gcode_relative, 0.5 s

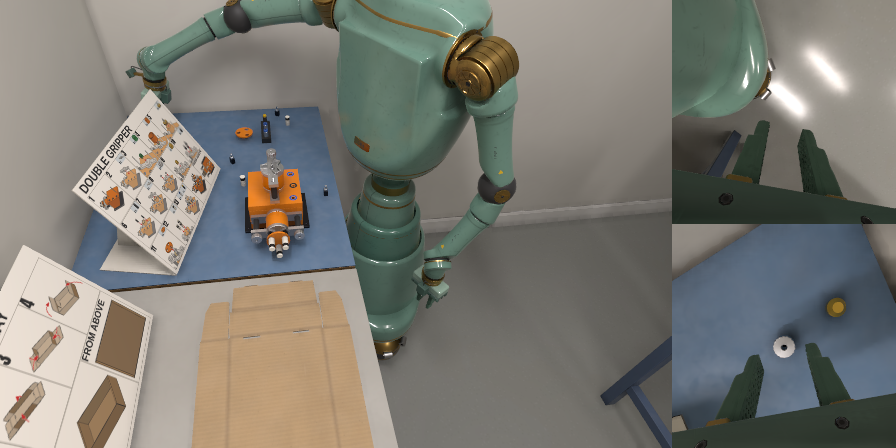R 481 -640 864, 15 -15 -98, -73 -69 0, 42. L 73 282 483, 0 0 -100, 2 100 0, 30. Base. Camera 833 674 1638, -47 -52 -71, -77 64 3

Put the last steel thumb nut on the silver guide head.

T1 G91 G1 X1.7 Y-0.2 Z-37.0 A-0.1 B-0.4 C0.1 S42.4
